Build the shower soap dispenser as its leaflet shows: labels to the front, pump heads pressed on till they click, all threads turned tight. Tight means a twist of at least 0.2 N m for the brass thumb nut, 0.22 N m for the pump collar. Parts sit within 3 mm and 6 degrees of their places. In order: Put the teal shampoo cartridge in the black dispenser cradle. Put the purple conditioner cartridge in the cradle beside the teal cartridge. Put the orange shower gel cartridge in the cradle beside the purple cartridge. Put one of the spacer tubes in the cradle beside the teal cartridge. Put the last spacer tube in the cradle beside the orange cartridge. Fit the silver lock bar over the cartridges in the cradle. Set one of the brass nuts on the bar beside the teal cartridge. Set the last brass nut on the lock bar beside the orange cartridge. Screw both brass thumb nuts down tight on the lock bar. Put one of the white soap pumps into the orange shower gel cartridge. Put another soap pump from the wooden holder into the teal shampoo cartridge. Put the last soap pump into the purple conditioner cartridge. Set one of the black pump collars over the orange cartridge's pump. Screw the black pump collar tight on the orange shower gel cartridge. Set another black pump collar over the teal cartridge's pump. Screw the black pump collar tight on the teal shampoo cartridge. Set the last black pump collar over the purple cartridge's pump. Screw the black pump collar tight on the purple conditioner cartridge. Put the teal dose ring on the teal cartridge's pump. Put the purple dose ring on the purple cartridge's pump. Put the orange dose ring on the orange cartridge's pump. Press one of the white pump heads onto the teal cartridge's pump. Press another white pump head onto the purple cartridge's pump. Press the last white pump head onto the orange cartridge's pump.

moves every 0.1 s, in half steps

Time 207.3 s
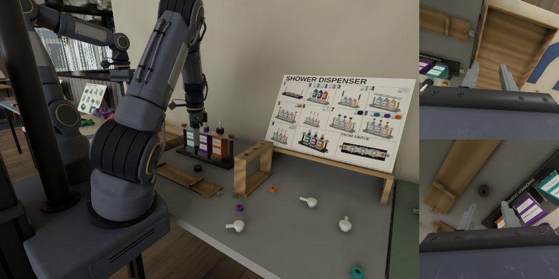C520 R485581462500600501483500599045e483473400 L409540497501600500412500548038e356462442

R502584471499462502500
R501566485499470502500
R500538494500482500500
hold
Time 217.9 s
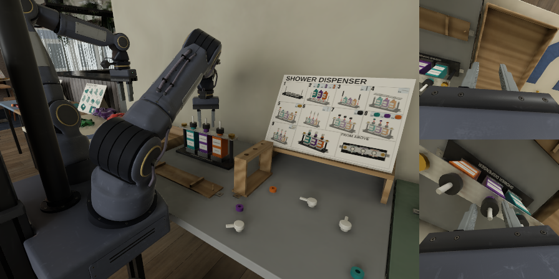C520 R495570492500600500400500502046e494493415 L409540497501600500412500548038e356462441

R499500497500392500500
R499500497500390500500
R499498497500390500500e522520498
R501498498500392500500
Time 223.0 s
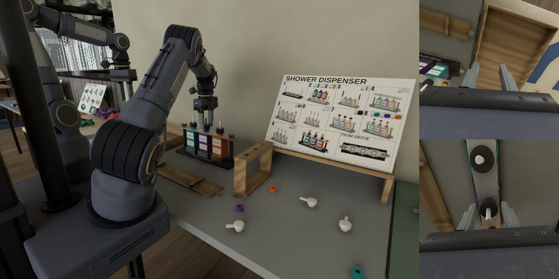C520 R495571492500600500565500576046e481488418 L409540497501600500412500548038e356462441

R499498497500392500500
R501498498500392500500
R501498498502390501500
R501500498502392501500
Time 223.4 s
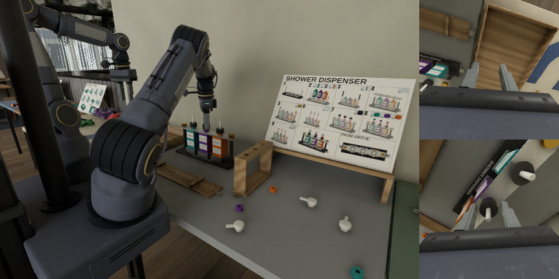C520 R495571492500600500479500598046e486489417 L409540497501600500412500548038e356462441

R499500497500392500500
R499500497500392500500
R501498496500390500500
R500498496500392500500e527514497
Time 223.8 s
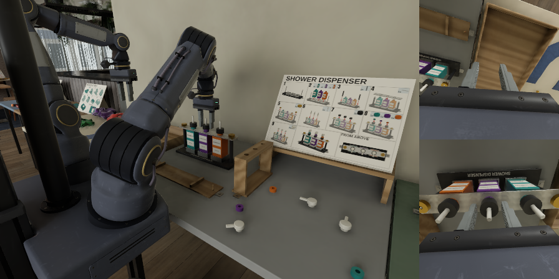C520 R495571492500600500415500552046e490491416 L409540497501600500412500548038e356462441

R499498497500390500500
R501500498500390500500
R499500497500392500500
R499498497500394500500
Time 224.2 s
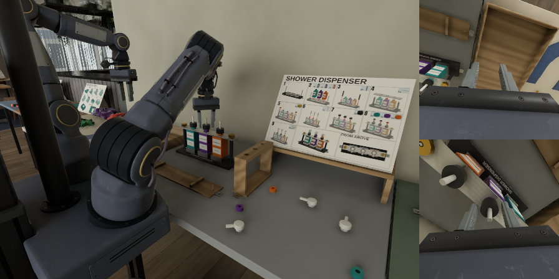C520 R495571492500600500404500473046e495494415 L409540497501600500412500548038e356462441

R499498497500392500500
R501498498502390501500
R501498498502392501500
R501498498500390500500
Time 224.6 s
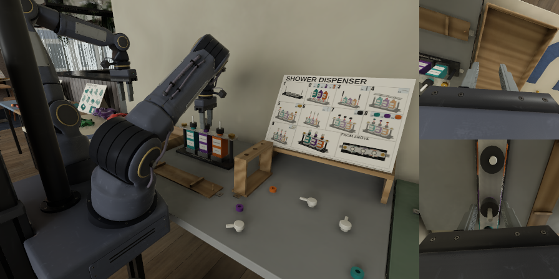C520 R495571492499600500447500415046e499497415 L409540497501600500412500548038e356462441

R499500497501406498476e517518500
R499500497500428500500
R501498496500456500500
R501498498502482501500
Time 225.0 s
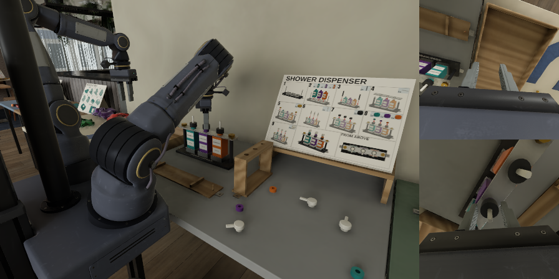C520 R495571492500600500500500400036e501499415 L409540497501600500412500548038e356462441

R499498497
R499498497500500500500
hold
hold
hold
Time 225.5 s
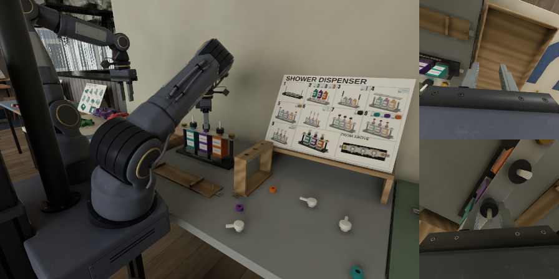C520 R495571492500600500501500400033e502499415 L409540497501600500412500548038e356462441

R501498498500546500500
R501498498500592500500
R500498500500606500500
R500498500500610500500
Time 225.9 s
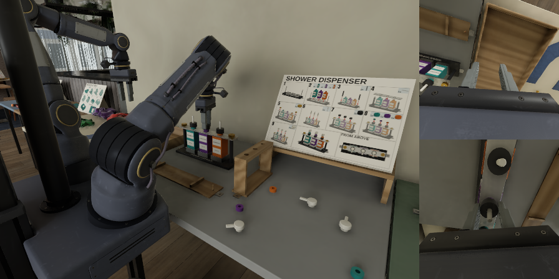C520 R495571492500600500450500413033e499497415 L409540497501600500412500548038e356462441

R500498500500610500500
R500498500500608500500
R500498500500610500500
R500500500500610500500e485492505
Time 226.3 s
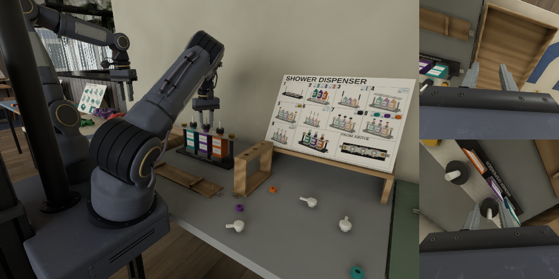C520 R495571492500600500402500479033e495494415 L409540497500600500412500548038e356462442

R500500500500608500500
R500500500500610500500
R500500500500610500500
R500500500500610500500
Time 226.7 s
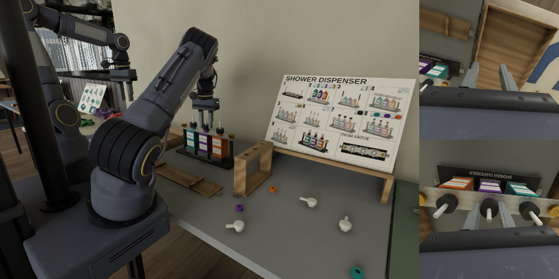C520 R495571492500600500412500548033e491491416 L409540497500600500412500548038e356461442

R502500501500610500500
R503500499500610500500
R503500499500608500500
R503500499500610500500e483498506
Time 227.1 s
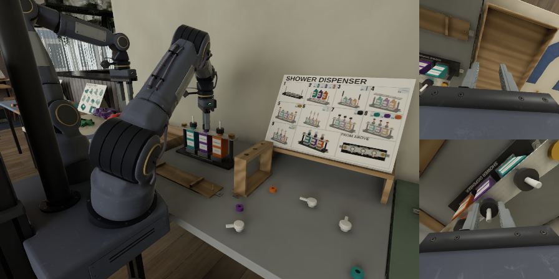C520 R495571492500600500485500599033e486489417 L409540497500600500412500548038e356461442

R503500499500610500500
R503500499500610500500
R503500499500610500500
R501500498500610500500
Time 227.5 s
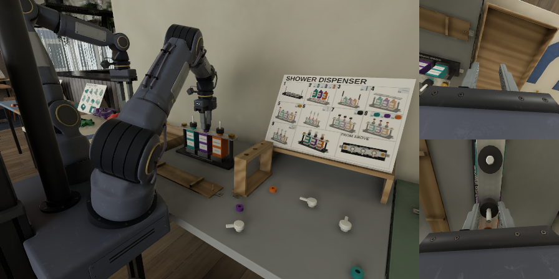C520 R495571492500600500563500578033e481488418 L409540497501600500412500548038e356462442

R501500498500608500500
R501500498500604500513
R501498498500586500500
R501498498500560500500
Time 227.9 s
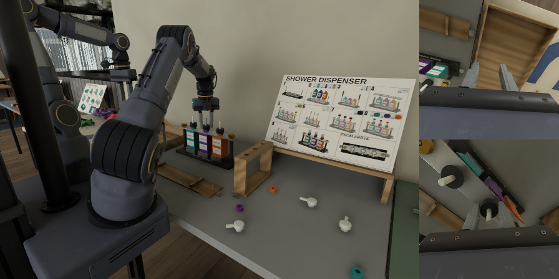C520 R495572492500600500599500515033e476488420 L409540497501600500412500548038e356462442

R501498498500532500500
hold
hold
hold
hold
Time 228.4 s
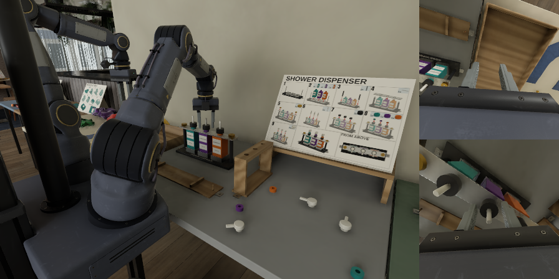C520 R495572492500600500600500500046e475488420 L409540497501600500412500548038e356462441

R501500496500454500500
R501500496500408500500e530504494
R500498496500392500500
R499498497500392500500
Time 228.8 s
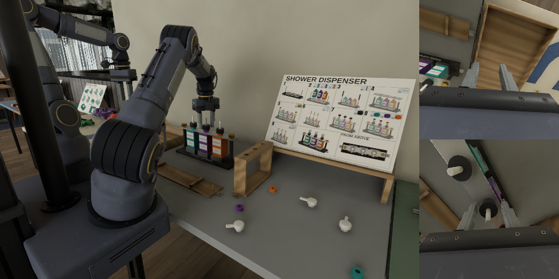C520 R495572492500600500585500552046e479488419 L409540497501600500412500548038e356462441

R499498497500392500500
R501498498500390500500
R501498496500392500500
R501498498500390500500
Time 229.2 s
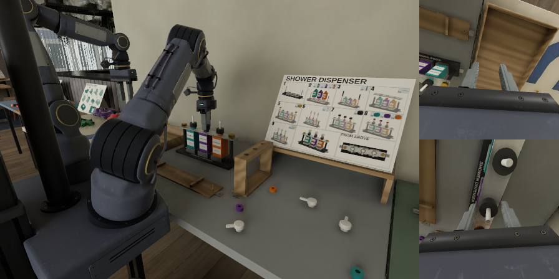C520 R495572492500600500520500598046e484489418 L409540497501600500412500548038e356462441

R501498498500392500500
R499500497500390500500
R500500496500390500500
R499498497500392500500e529514496
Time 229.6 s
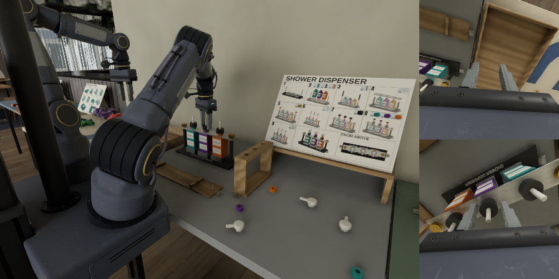C520 R495572492500600500451500587046e489491417 L409540497501600500412500548038e356462441

R501498498500392500500
R501500498500392500500
R499500497500392500500
R499498497500392500500
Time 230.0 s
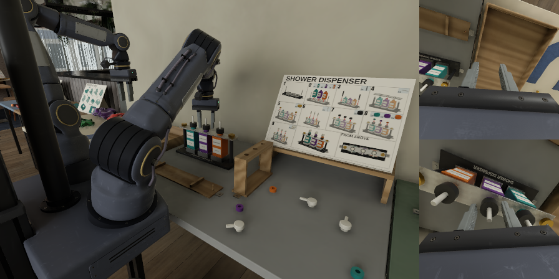C520 R495572492500600500401500513046e494493416 L409540497501600500412500548038e356461442

R500498496500390500500
R499498497500392500500
R501500498500392500500
R501498498500394500500
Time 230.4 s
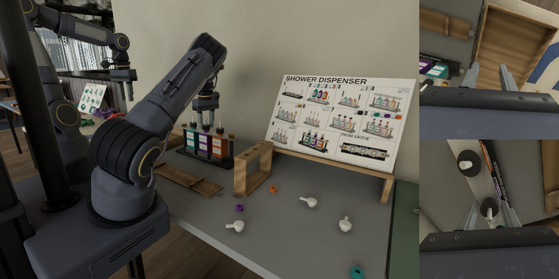C520 R495572492500600500424500435046e498496415 L409540497501600500412500548038e356461442

R499498497500394500500
R499498497500396500476
R499500497500416500500e515518499
R501498498500442500500
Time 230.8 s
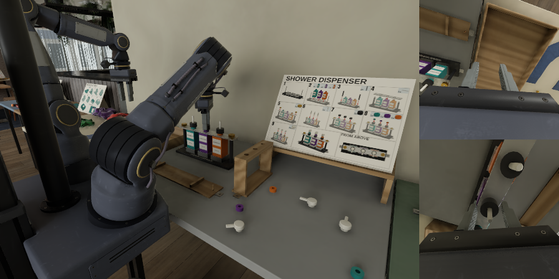C520 R495572492500600500481500402046e501499415 L409540497501600500412500548038e356462441

R501498498502470501500
hold
hold
hold
hold
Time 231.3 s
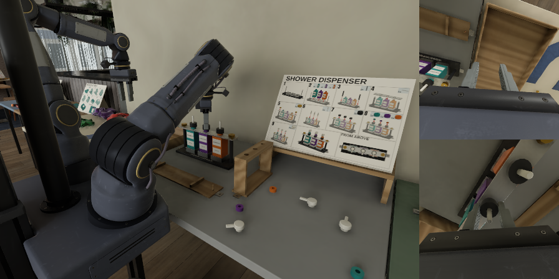C520 R495572492500600500501500400033e502500415 L409540497501600500412500548038e356462441

R501498498500548500500
R501500498500598500500
R501500498501616498500
R501500498500620500500
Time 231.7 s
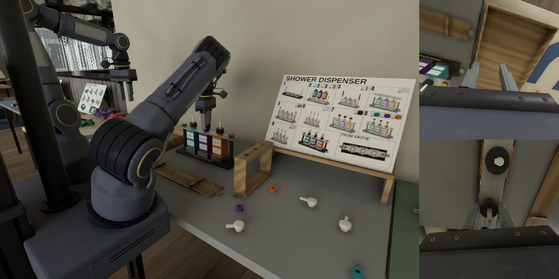C520 R495572492500600500445500416033e499497415 L409540497501600500412500548038e356462441

R501500498500616500500
R501500498500616500500
R501500498500618500500e483490504
R501500498500616500500
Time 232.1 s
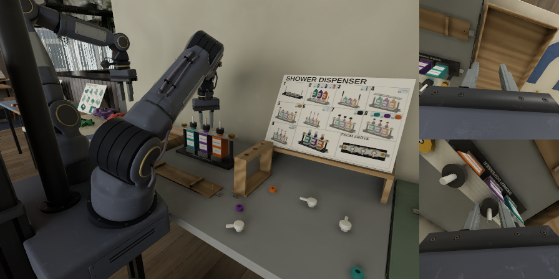C520 R495572492500600500401500489033e495494415 L409540497501600500412500548038e356462442

R501500498500618500500
R501500498500616500500
R501500498500616500500
R501500498500618500500e479494509
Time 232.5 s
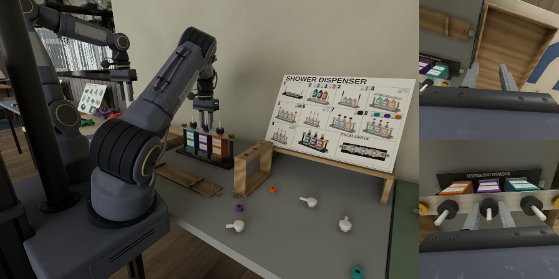C520 R495572492500600500428500569033e490491416 L409540497500600500412500548038e356462442

R501500498500618500500
R501500498500616500500
R501500498500618500500
R501500498500618500500
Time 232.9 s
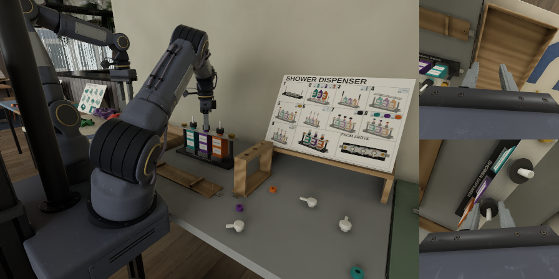C520 R495572492500600500509500600033e485489417 L409540497500600500412500548038e356462442

R501500498500616500500
R501500498500612500500e483500506
R500500500500592500500
R501500498500564500500
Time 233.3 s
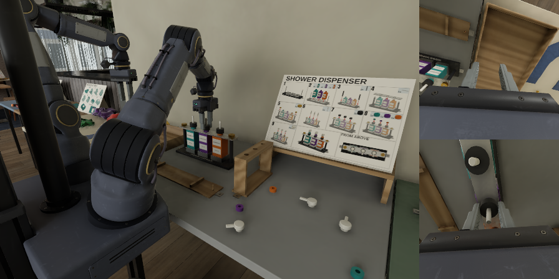C520 R495572492500600500576500565033e481489419 L409540497501600500412500548038e356462442

R500498500502536501500
hold
hold
R501498498500504500513
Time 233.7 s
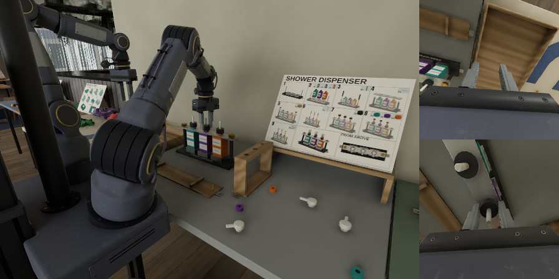C520 R495572492500600500584500554032e480488419 L409540497501600500412500548038e356462441

hold
hold
hold
hold
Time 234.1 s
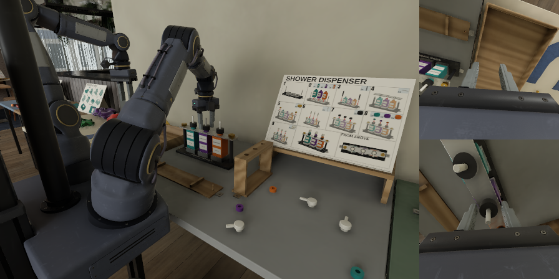C520 R495572492500600500585500552046e480489419 L409540497501600500412500548038e356462441

hold
R501464496
R502428494
R504404489
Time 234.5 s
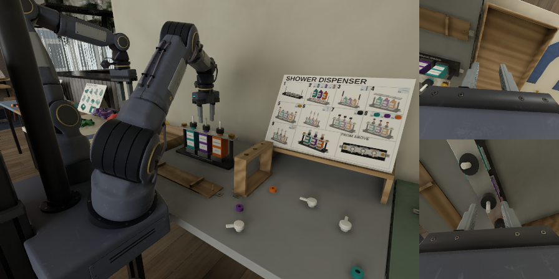C520 R495562491500600500585500552046e479486417 L409540497501600500412500548038e356462441

R511400476498500499491
R526418448498498499500
R541444419497498497500
R549478403
